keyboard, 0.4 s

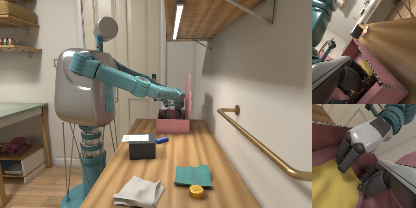R 163 352 1246, 19 98 2, 6 -3 100, 2, tips 16 39 124, 21 55 125, 4 56 125. L 80 352 1253, 19 98 -4, 6 3 100, 1, tips 15 -38 124, 21 -53 125, 4 -55 126. Base. Camera 378, 0 19 98, 100 0 0

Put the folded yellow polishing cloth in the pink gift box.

R> w3 z18 thumb 0 -5 1 index 0 5 1 middle 0 3 1 L> w3 z20 thumb -1 9 0 index 1 -8 0 middle 0 -6 -1
